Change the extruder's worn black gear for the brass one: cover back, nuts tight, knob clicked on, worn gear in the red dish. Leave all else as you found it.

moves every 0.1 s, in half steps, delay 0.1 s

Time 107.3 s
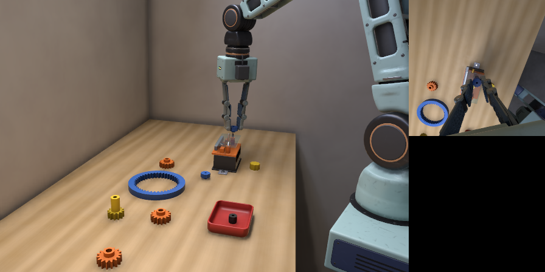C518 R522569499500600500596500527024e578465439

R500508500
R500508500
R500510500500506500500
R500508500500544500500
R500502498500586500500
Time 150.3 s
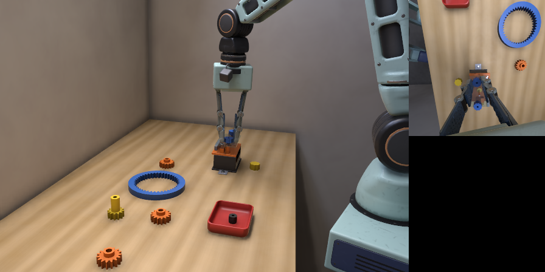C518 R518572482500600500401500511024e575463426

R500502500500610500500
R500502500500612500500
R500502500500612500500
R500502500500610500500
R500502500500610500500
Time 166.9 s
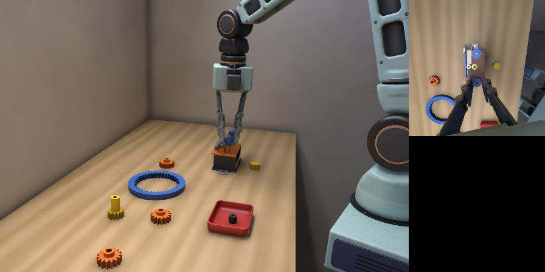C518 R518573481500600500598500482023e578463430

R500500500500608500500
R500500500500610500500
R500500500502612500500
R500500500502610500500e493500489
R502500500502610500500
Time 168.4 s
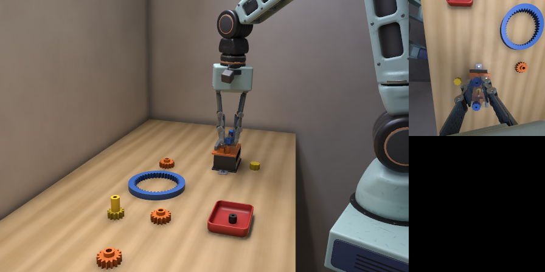C518 R518573482500600500400500506023e575463427

R500500498500610500500
R500500498500610500500
R500500500500612500500
R500500500500614500500
R502500500500614500500e489502490
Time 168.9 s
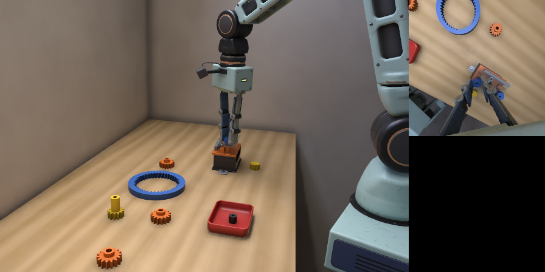C518 R518573482500600500463500593024e573463425

R502502500500608500500
R500502500500594500500
R500502500500556500500
R500500500500522500500
hold
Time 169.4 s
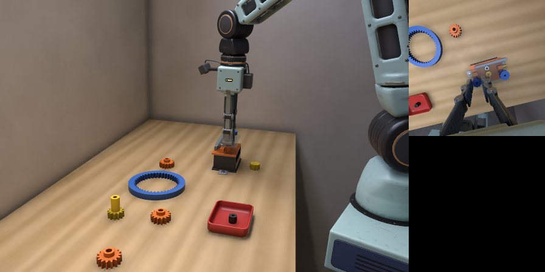C518 R518573482500600500526500597024e572464424

hold
R500500500500504500510
R500498500500504500508
R500494500
R500490500
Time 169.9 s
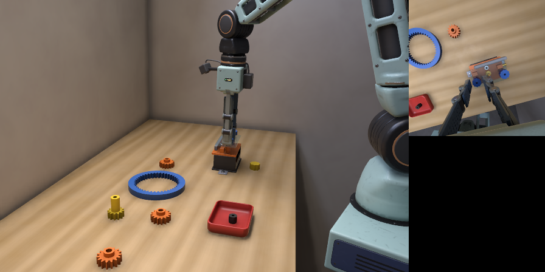C518 R518572482500600500528500596032e572464423

R500480500
R504470501500494498509
R520470503500472500500
R537478507500444500500
R559494510500420500500
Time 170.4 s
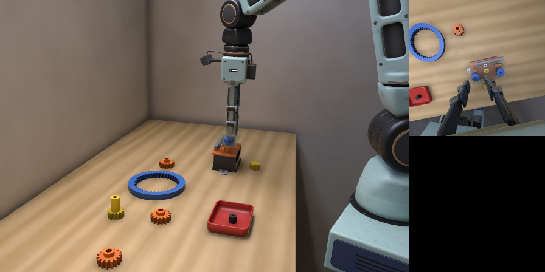C518 R521566482500600500514500599041e576463423

R571514512500404500500
R567538511500398500500
R551556509498398498500
R528562504500396498500
R510556501500400500500
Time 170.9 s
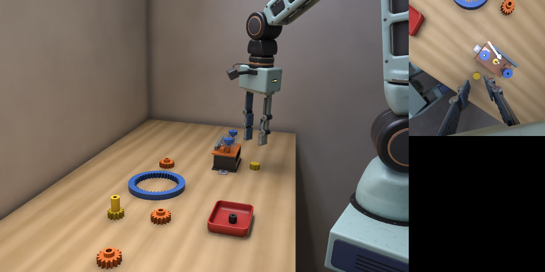C518 R537576485500600500423500564041e583461424

R502540500500418500500
R502526500500442500500
R500512500500470500500
R500502500500490500500
hold
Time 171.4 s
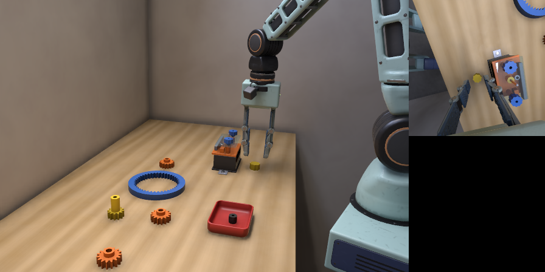C518 R538583485500600500403500523041e579462426

R500500500
R500504500
R498522500
R498538502
R500538502
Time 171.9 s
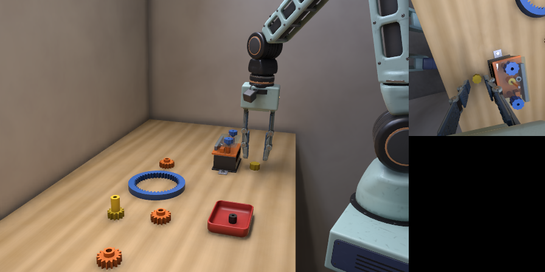C518 R537586485500600500403500523041e578463426

R500528500
R500516500
R500510500500500500460
R500506500
hold
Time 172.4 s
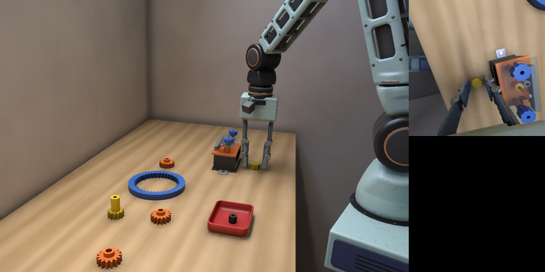C518 R538592485500600500403500523034e573464429

R498502500
hold
hold
R500474500
R500444500
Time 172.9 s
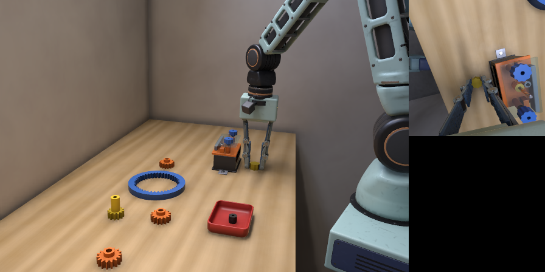C518 R537590485500600500403500523027e574464428

R498418500
R491406505
R467412518
R443430531
R432460537
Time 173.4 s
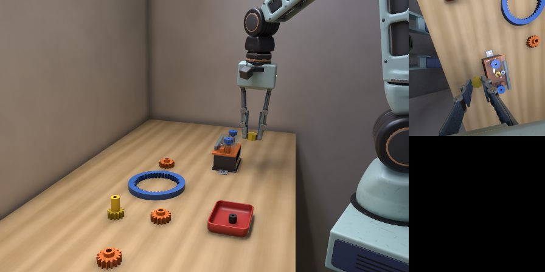C518 R533569488499600500403499523027e583461424

R435484535
R450498525
R470502516
R487500506
hold
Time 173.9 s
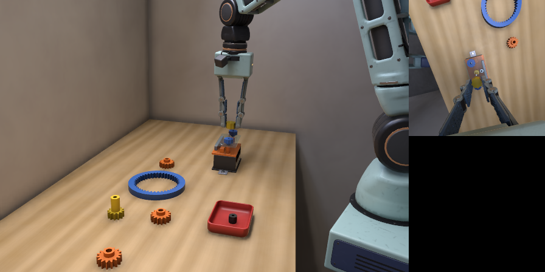C518 R519566494500600499403500523027e570465429

R500500500
hold
hold
R497506490
R495512479
R497512481
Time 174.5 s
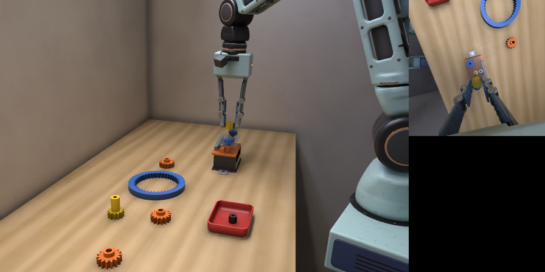C518 R519567493500600499403500523027e571465429

R499510492
R500508498
R500510500
R500512500
R500512500
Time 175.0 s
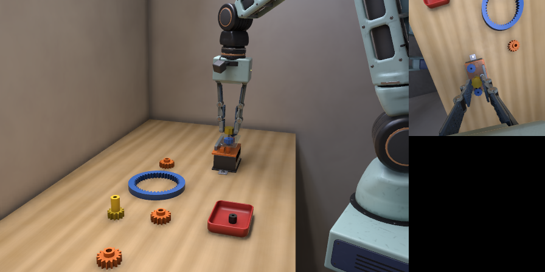C518 R519569491500600500403500523027e570465428

R500512500
R500510500
hold
hold
R500510500
R500516500
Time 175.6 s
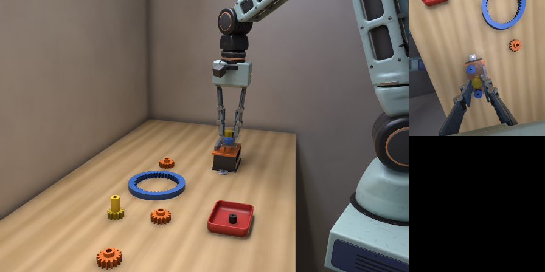C518 R519571491500600500403500523027e569465429

R500522500
R500526500
R500528500
R500530500500500498500
hold
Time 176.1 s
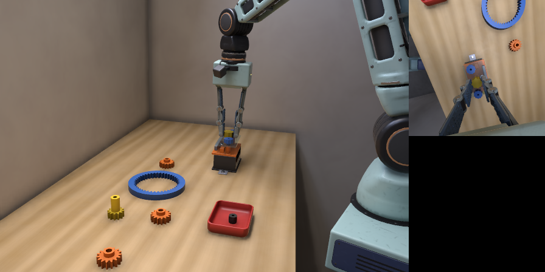C518 R519572491499600500403499523027e569465429

hold
hold
R500518500
R500508500
R500502500
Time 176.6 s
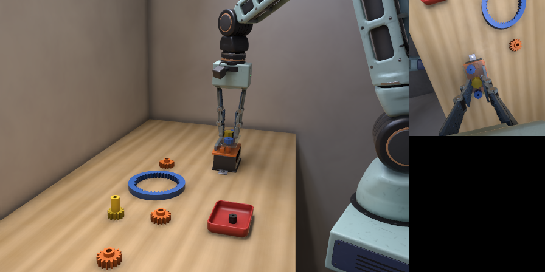C518 R519572491500600500403500523027e569465429

R500500500
R500498500
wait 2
R500496500500500500513
hold
R500492500
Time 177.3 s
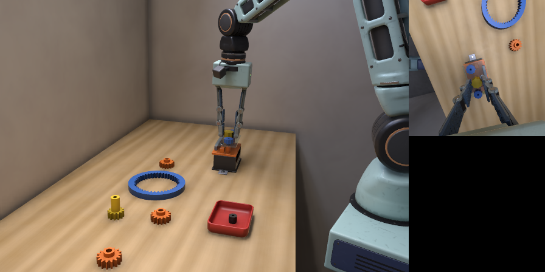C518 R519571491499600500403499523038e570465429

R500490500
R500476500
R500460500498500498540
R500438500498500498540
R502420498500500500540
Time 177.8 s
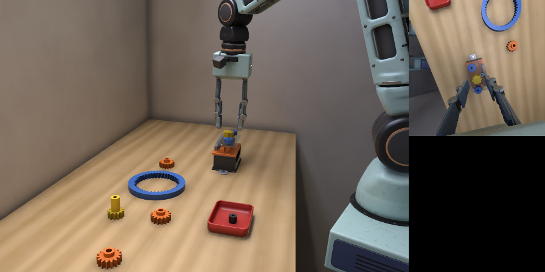C518 R519562491500600500403500523057e573464427

R512404489500500500540
R523404479500500500529
R531434468
R533470464
R521492479
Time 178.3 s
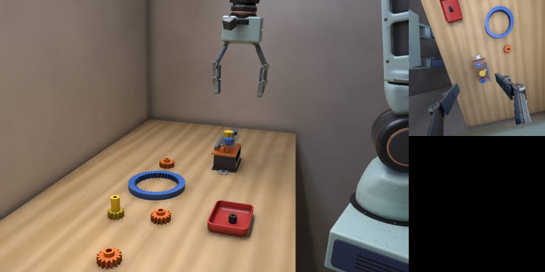C518 R524543486500600500403499523100e583461423

hold
R500502500
hold
hold
hold
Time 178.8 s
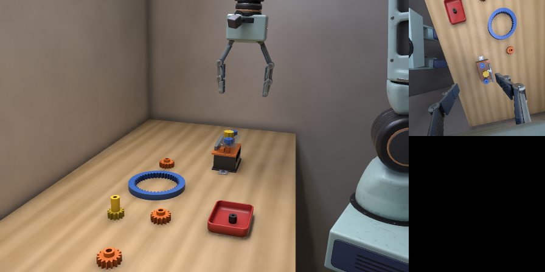C518 R526542484500600500403500523100e587461422

hold
hold
hold
hold
hold
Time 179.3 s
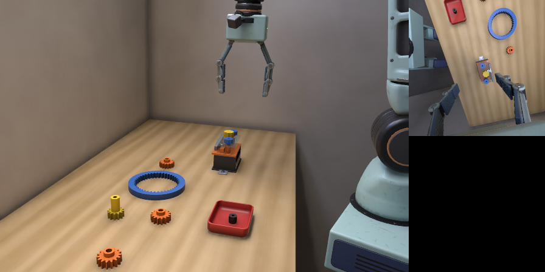C518 R526542484500600500403500523100e587461422

done
